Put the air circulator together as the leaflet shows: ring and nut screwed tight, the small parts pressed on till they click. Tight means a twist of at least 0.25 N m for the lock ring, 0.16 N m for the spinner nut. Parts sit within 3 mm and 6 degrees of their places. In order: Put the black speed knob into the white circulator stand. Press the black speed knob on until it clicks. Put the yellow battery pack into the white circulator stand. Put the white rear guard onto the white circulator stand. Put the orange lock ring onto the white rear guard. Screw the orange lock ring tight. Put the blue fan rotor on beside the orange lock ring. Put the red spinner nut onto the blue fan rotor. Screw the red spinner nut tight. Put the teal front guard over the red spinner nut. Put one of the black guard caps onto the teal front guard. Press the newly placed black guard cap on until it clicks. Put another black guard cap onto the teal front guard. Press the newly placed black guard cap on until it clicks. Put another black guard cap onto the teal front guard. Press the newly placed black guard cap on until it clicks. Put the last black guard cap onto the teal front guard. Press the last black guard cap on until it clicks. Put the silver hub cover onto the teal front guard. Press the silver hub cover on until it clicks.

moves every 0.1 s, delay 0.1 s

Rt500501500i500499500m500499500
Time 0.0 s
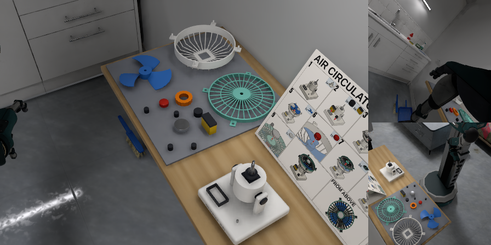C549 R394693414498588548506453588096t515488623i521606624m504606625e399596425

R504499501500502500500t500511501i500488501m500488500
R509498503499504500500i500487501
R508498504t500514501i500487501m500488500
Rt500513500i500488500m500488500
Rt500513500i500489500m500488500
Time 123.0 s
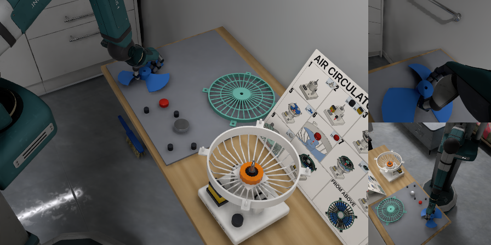C549 R467725505487598516573499569051t515514624i521580625m504580625e444590455

hold
Rt500502500i500498500m500498500
Rt500505500i500495500m500495500
hold
Rt500505500i500495500m500495500
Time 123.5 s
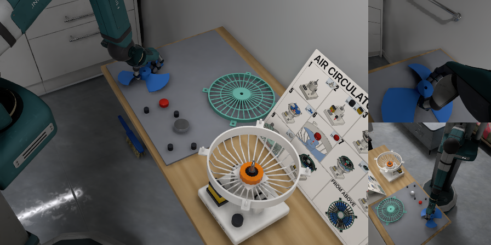C549 R467725505487598516573499569046t515516624i521578625m504577625e444590455

Rt500504500i500495500m500495500
Rt500504500i500495500m500495500
Rt500499500i500495500m500495500
Ri499500500m500495500
R500501500500500500500m500495500
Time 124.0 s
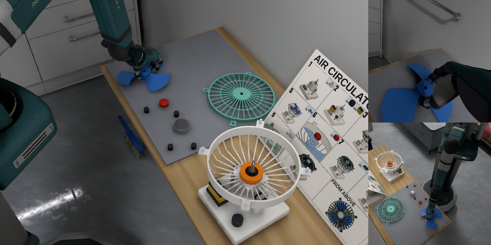C549 R467725505487598516573499569038t515519625i521574626m504570625e444590455

Rt500502500i500498500m500499500
Rt501509499i500494499m500499499
R499500500t501515497i500491498m500497498
R499494500t501517497i500489498m500495498
R500484501t501514497
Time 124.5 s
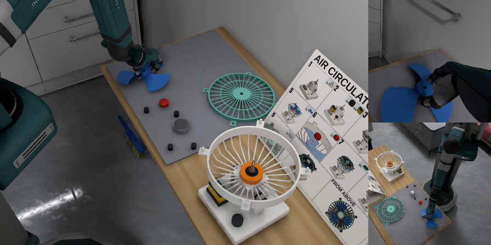C549 R467725505487598516573499569034t515521624i521573625m504568625e444590455

R500477500t501510498i500491498
R500476500
R500483500t501512498i499490498
Rt502515497i499490498
Rt502516497i499489498
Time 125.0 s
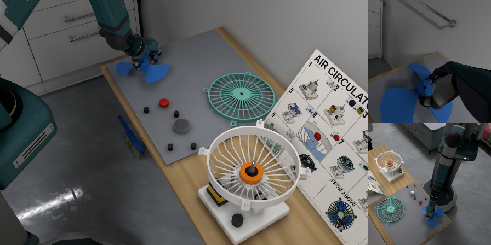C549 R467715505487598516573498569034t515521624i521572625m504566624e442581452

R500500500
hold
R503497494500501500500
R508493485500503500500
R515487474500506500500
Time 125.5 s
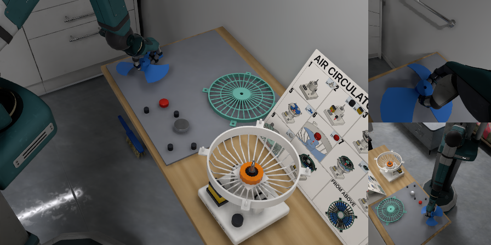C549 R468715503487598516573499568033t515521624i521573625m504567625e442581451

R521481464501509500500
R524479458500510500500
R526479456500510500500
R526479456500511500500
R526478455500511500500
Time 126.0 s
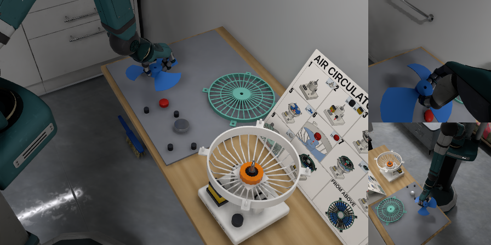C549 R479705484490598519584498555033t515521624i521573625m504567625e447570440

R526478455499512500500
R527479455499512500500
R527479455499512500500
R527478454500512500500
R527478454500513500500
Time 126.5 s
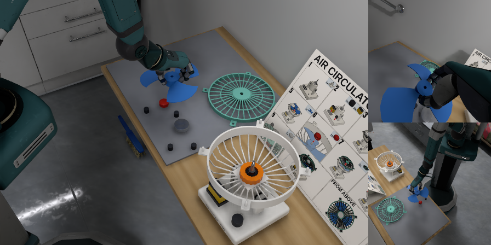C549 R491694463494598520593498537033t515521624i521573625m504567625e450559423

R526478454500513500500
R526478455499512500500
R527478454499512500500
R527479454499512500500
R527480453500513499500
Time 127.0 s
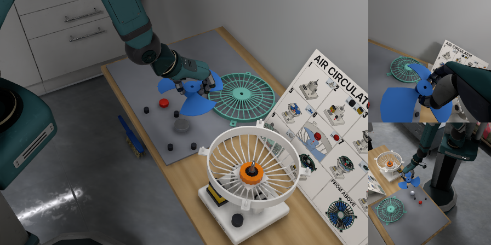C549 R506681437499598522599498513033t515521624i521573625m504567625e448551407

R528481452500513499500
R528483452499512500500
R528487451499512500500
R528491450500512500500
R528494450500512500500
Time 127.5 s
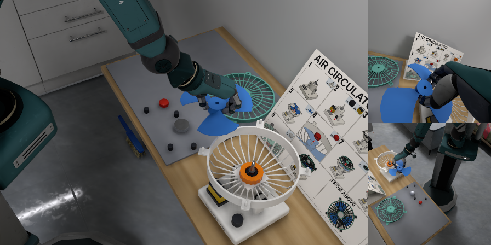C549 R518674416504598521600498492033t515521624i521573625m504567625e445547395

R528498450500512500500
R528501450499511499500
R527504451499510499500
R522507459499508500500
R515510471500506500500
